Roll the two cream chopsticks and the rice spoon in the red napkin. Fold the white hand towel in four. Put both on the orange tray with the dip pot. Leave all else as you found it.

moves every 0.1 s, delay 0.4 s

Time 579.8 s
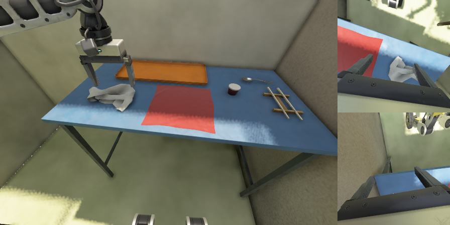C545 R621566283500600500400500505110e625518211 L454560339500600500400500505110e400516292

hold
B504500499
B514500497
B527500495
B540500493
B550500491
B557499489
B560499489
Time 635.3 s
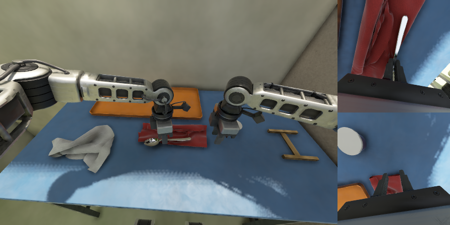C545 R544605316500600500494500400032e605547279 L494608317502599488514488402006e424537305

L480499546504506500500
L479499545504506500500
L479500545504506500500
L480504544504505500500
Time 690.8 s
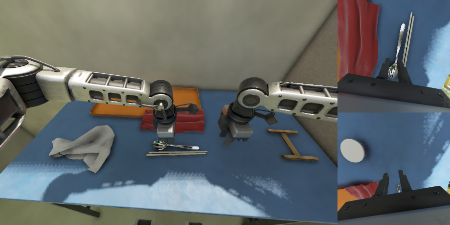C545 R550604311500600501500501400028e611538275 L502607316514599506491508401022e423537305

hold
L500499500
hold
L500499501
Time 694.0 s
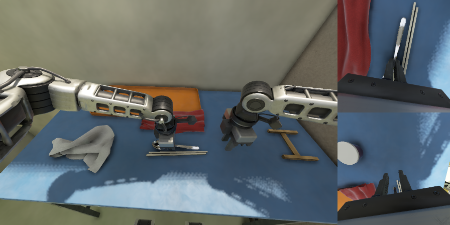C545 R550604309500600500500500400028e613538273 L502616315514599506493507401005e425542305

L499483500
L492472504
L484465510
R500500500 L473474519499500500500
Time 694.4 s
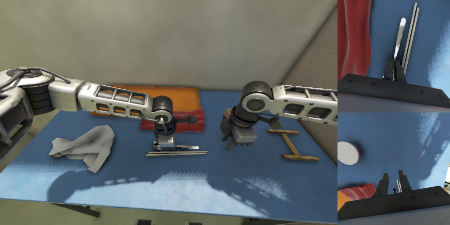C545 R550604309500600500501500400028e613538273 L502615315514599506494507400005e425541305

L463490527498500500500
L459498532498500500500
L458500533
L458500533499500501500
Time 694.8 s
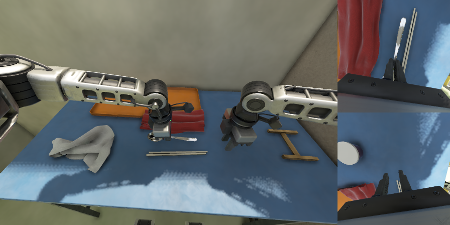C545 R550604309500600500501500400028e613538273 L497603318515599506494507400005e420536304

L458500532
L459500532499500500500e488498493
R498500500 L458501532499500500500e490497494
R487500499 L458500532
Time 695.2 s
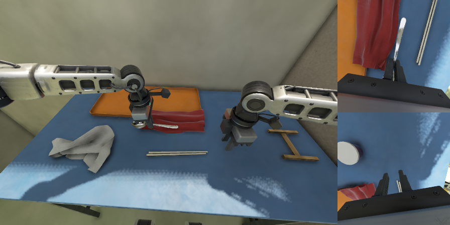C545 R551604309500600500501500400028e613538273 L478602332514599504494505400005e408535299

R474501499e483500519 L458500532499501501500
R461501498 L458500533
R453502497 L459501532499500500500
R450502498 L460505531
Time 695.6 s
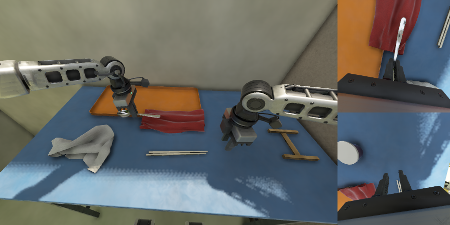C545 R548603309500600500500500400028e611538275 L458601348514599502494503400005e401533295

R449501498500499500500 L462510530499500500500
R450503497 L473522521
R452506498 L487530511
R461511499 L495526504
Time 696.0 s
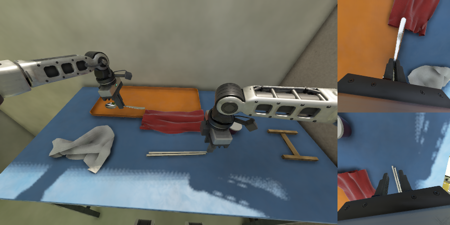C545 R532605308500600500501500400028e602541284 L442603360514599500494501400005e403535296

R473514500e473505509 L498516502
R487510500e487503504 L500507500
hold
R500501500
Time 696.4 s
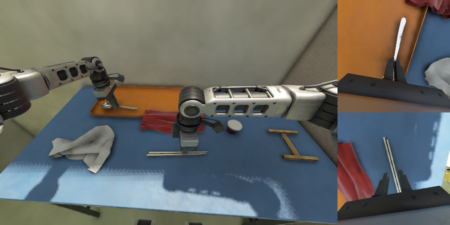C545 R508608307500600500501500400028e579545296 L432614368514599499493500400005e411543300

hold
hold
hold
R500503500 L500500500500500501519
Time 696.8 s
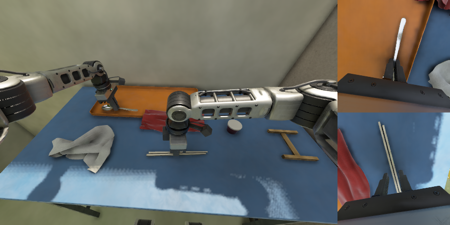C545 R505610307500600500501500400028e576546298 L432615368514599499494500400005e411543300

R500507500 L500498500
R500511501 L500493500
R500513501 L500487501
R500512500 L500478500
R500509499 L500474500
R500505500 L500482500
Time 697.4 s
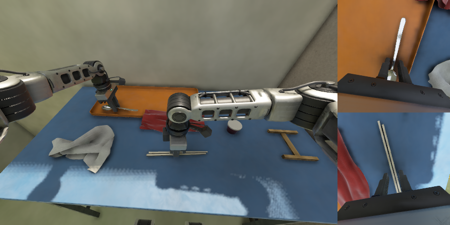C545 R505612307500600500501500400028e576547297 L432615368514599499493500400024e411543300

L500494500
hold
hold
hold
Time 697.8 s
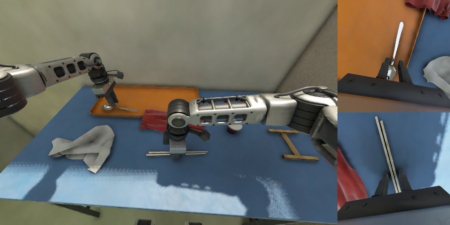C545 R505617307500600500501500400028e575550297 L432605369513599499494500400024e409538300

hold
hold
hold
hold
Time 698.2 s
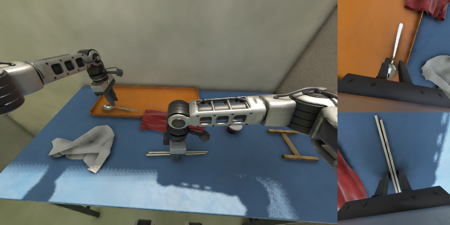C545 R505618307500600500502500400028e575550297 L432605368513599499494500400024e409538300

hold
R500500500500502500472
R500500500500503500500
R500500500500501500500
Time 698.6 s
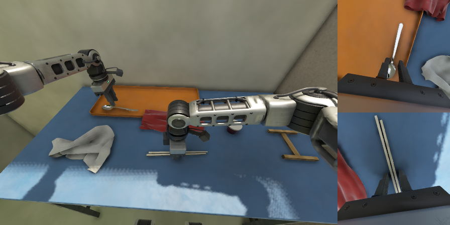C545 R505618307500600500501500400028e575550297 L432605368513599499494500400024e409538299

R500500500500498500500
hold
hold
hold
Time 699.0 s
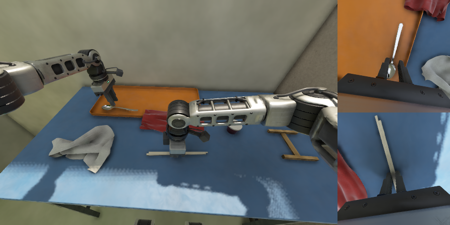C545 R505618307500600500499500400011e575550297 L432605368513599499494500400024e409538299

hold
hold
R501493500
R504485499
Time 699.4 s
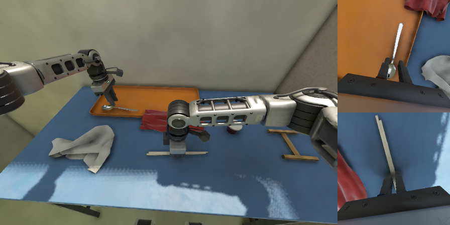C545 R505618307500600500501500400011e575550297 L432605368513599499494500400024e409538299

R519482496
R536484493500501499500
R545490490500502500500
R548496489e546491476
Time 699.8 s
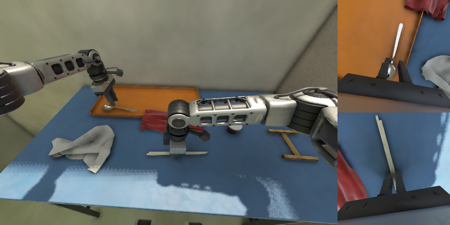C545 R505615307500600500501500400011e576548297 L432605368513599499494500400024e409538299

R549500489500501500500e544491472
R549501489500502499500e541492469 L501500499
R549500488 L510500493500500501500
R549500488500501500500 L519499485500500502500
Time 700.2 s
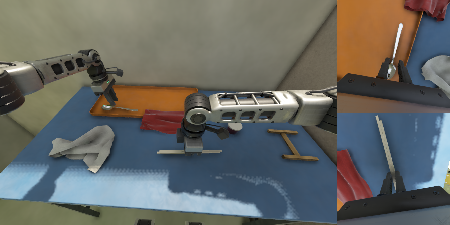C545 R518610304500600500499500400011e589545292 L432605368513599499494500400024e409538299

R550500488500502500500 L528499478500500503500
R550500488 L535499474500500504500
R549500489499502499500 L538499473500500504500
R548502489 L537499472500500504500
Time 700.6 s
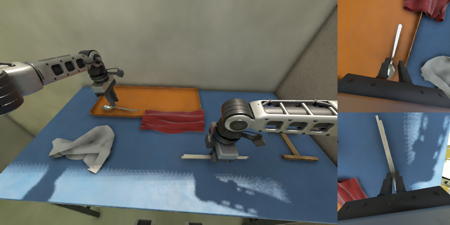C545 R543610298500600501497501400011e613541273 L435605366512599499493500400024e407537298

R542510491500501500500 L537499472500500504500
R533518493 L536499473500500504500
R519518497 L531499477500500503500
R506513500 L523500483500500502500
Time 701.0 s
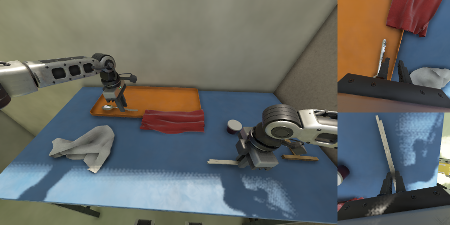C545 R562610294500600500495500400011e622539257 L448605356507600499493500400024e405536298

R501506500 L513500491
L504500497
hold
hold
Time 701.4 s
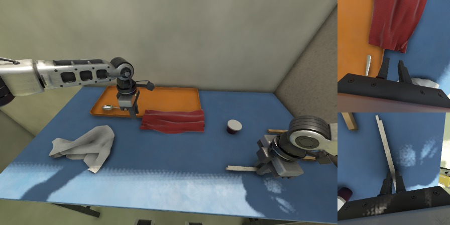C545 R577617291500600500494500400011e626538244 L464604344501600500493500400024e409534300

L500500500
hold
hold
hold
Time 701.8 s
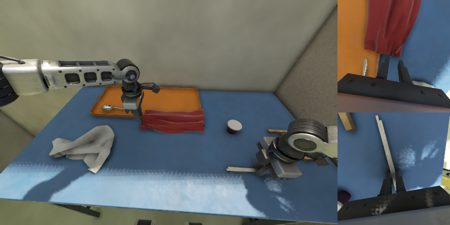C545 R577618291500600500494500400011e626538244 L466604342500600500493500400024e410534300

hold
hold
hold
hold
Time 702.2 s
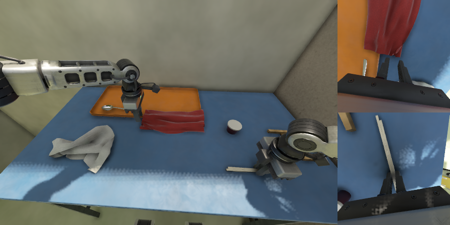C545 R577618291500600500494500400011e626538244 L466604342500600500493500400024e410534300

hold
hold
hold
hold
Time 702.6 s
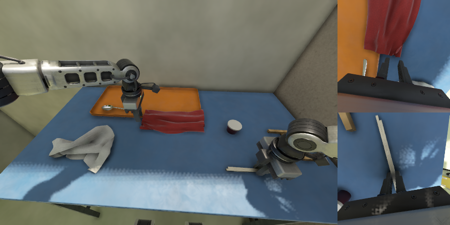C545 R577618291500600500494500400011e626538244 L466604342500600500493500400024e410534300

hold
hold
hold
hold
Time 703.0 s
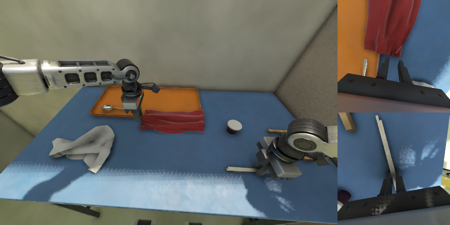C545 R577618291500600500494500400011e626538244 L466604342500600500493500400024e410534300

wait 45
R500499500500500500515 L500499500
R500497500
R500493500 L501500500500502500500
R499488501 L502502499500504500500
R495478505 L503503499500506500500
R489471511 L503503499500507500500
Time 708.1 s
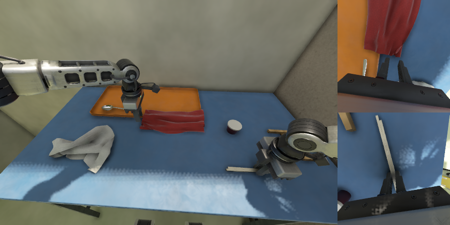C545 R577617291500600500494500400026e626538243 L466604342500600500493500400024e410534300

R479480521e492497530 L503503499500508500500
R470495530 L504503499500508500500
R467503535 L504503499500507500500
R466505535501501500500 L503503499500507500500
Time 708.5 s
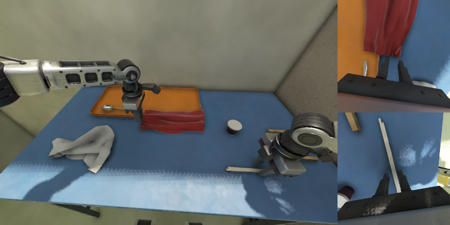C545 R575610292500600501494501400026e626537245 L467605342500600500486500401024e410534300

R466504534 L503503498500508500500
R466504534501500500500 L503503499500508500500
R466505535 L503503499500508500500
R466505535501500500500e467503534 L503503499500508500500
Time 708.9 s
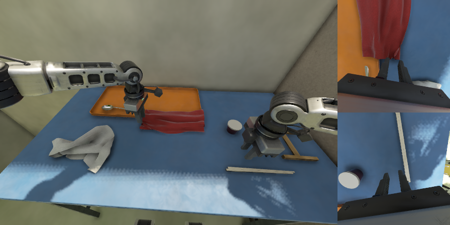C545 R565607304500600500494500400026e621537260 L469606341500600500477500403024e411535301

R467506534e465503531 L503504499500507500500
R469507533e466505526 L503506499500506500500
R477513524501500500500 L503509499
R487518513 L502511499
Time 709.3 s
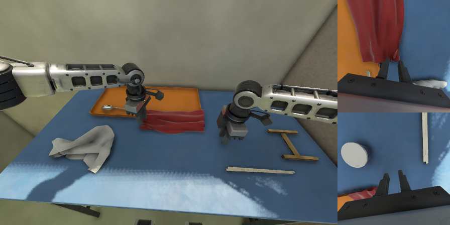C545 R549609319500600501493501400026e608540278 L470607341500600500465500406024e412535301

R495517505 L501508499
R499512502
R501507500
hold
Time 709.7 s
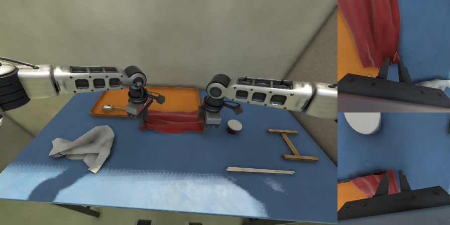C545 R536613333501600502493502400026e593543290 L471610340500600500457500410024e413537302

hold
hold
hold
hold
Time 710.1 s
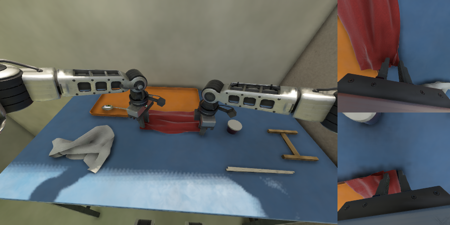C545 R535618334501600503493503400026e591546291 L472612340500600500457500410024e414538302

L500500501
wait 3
L499506500
L499511500
L500511500
R501503499 L500508500
L500504500
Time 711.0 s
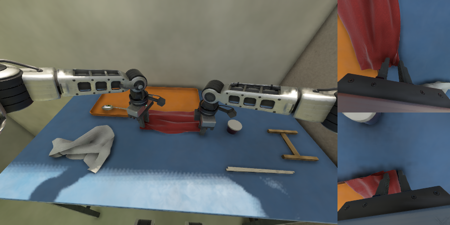C545 R535618334501600503493503400026e591545291 L472612340500600500457500410024e414538302

hold
hold
R501503499499501500474 L501500500500502500490
R501503499499503500500 L500500500500503500490
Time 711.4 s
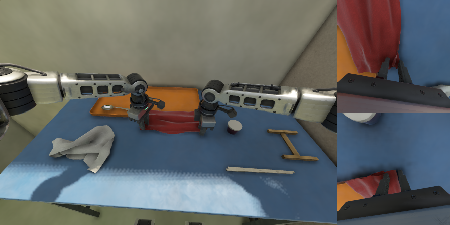C545 R535618334501600503493503400026e591545291 L471616340500600500457500410024e414540302

R501503499499503500500 L500500500500503500493
R501503499500503500500 L500500500500503500493
R501503499500499500500 L500500500500499500495
R501503498499496500500 L500500500500496500500
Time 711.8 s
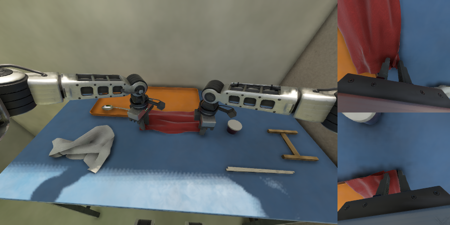C545 R535618334501600503493503400010e591545291 L471616340500600500456500410014e414540302

R501503498499497500500 L500500501500496500500
hold
hold
hold
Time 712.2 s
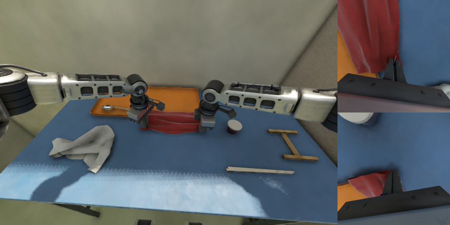C545 R535618335500600504490504401002e591546291 L471616340500600500454500411002e414540302

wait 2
R501496498498499500500 L500495499500499500500
R500488498 L500488498
R500478497498500500500 L500480496500498500500e495485499
R500471494 L499474493500496501500e495483499
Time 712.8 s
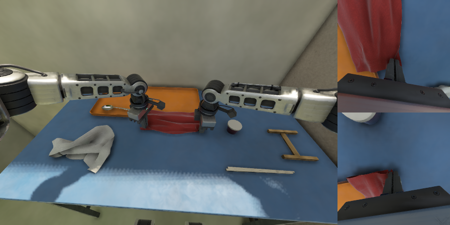C545 R535618334500600503493503400002e591546291 L471616340500600500457500410002e414540302

R500462491 L499464489500493501500e491481497
R499454487 L499456486500490500500
R499450485e509476496 L498452484500489500500
R500450484e507475496 L499452483499490500500e494486496
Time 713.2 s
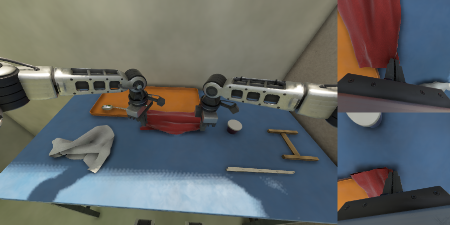C545 R535609333500600501493501400002e592542291 L471608338500600500460500408002e412535301

R500452482e507476495 L499453481499490500500e490479492
R499454479 L498455478500491500500e492471491
R498455474 L498456473500493500500
R498458471 L499458470499495500500
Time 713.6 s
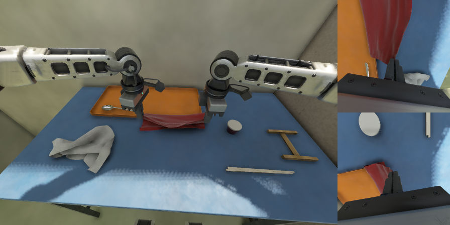C545 R535588326500600501493501400002e596532289 L471588332500600500475500403002e407526299

R498460469 L498460468499496500500
R499462466 L498462465499496500500
R498464464 L498464463500496500500
R498467463499500500500 L498466462500496500500
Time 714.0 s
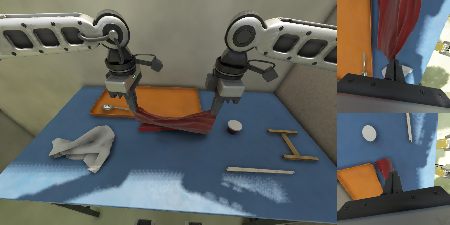C545 R534568315500600501494501400002e599522286 L470568320500600501486501401002e403515294

R498473463498500500500e502481492 L498472462498497500500
R498479463497500500500 L498479462
R497485463497500500500 L498486463497499501500e496487490
R497490463497500500500 L498490464496500501500
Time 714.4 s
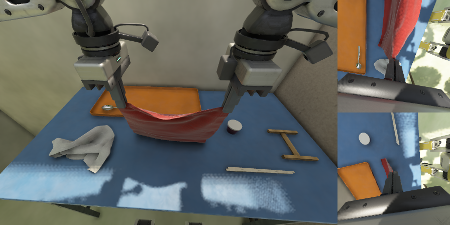C545 R533551300500600501493501400002e601514283 L469551304500600501492501400002e399508289

R497493463497500501500 L498493464496500500500
R497495465496500501500 L498494464497500500500
R498496470 L499496469497500500500
R499497476498500500500 L499497477
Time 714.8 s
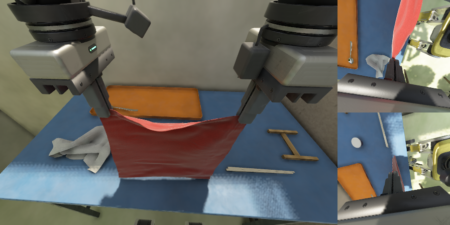C545 R532544283501600498493498400002e601508280 L468544287499600497494497400002e397502284

R499498487 L499498488
hold
R500500500499500500500
hold
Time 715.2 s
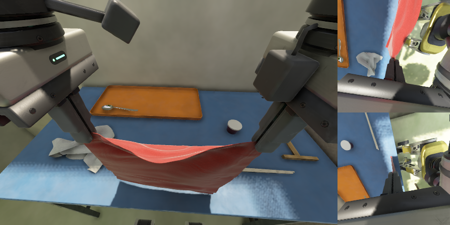C545 R531542270500600494493494400002e601504278 L467542274499600494493494400002e396499282

L500500500
hold
hold
hold
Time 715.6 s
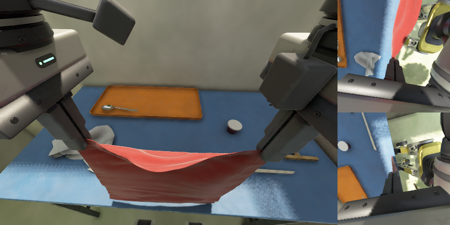C545 R531542268500600493493493400002e601504278 L467542273499600493494493400002e396499281

hold
hold
hold
hold
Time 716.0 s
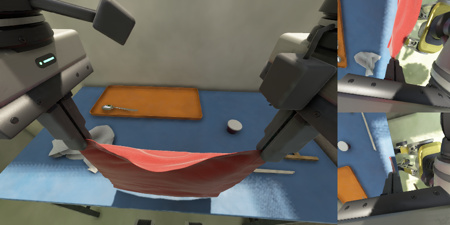C545 R531542269500600493493493400002e601504278 L467542273499600493494493400002e396499282

hold
hold
hold
hold
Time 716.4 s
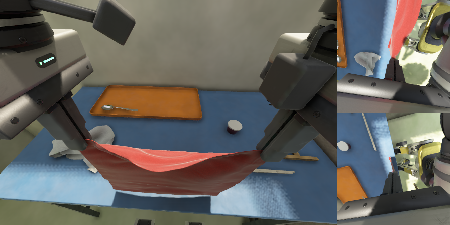C545 R531542269500600493493493400002e601504278 L467542273499600493494493400002e396499282

hold
hold
hold
hold
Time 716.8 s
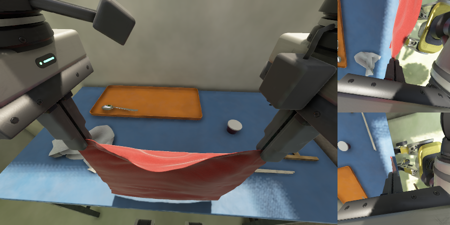C545 R531542269500600493493493400002e601504278 L467542273499600493494493400002e396499282

hold
hold
hold
hold
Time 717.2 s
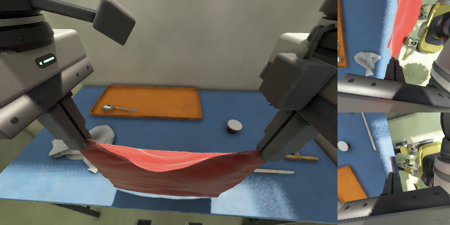C545 R531542269500600493493493400002e601504278 L467542273499600493494493400002e396499282

hold
hold
hold
hold
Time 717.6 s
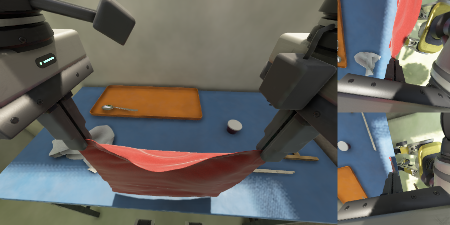C545 R531542269500600493493493400002e601504278 L467542273499600493494493400002e396499282

hold
hold
hold
hold
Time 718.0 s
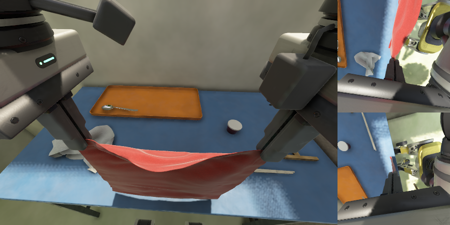C545 R531542269500600493493493400002e601504278 L467542273499600493494493400002e396499282

hold
hold
hold
hold
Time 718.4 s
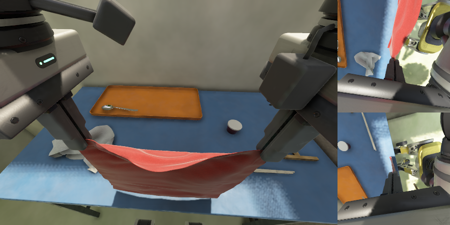C545 R531542269500600493493493400002e601504278 L467542273499600493494493400002e396499282

hold
hold
R501499514e501501499 L501499513
R502497529501500500500 L503498528501500500500e503503505
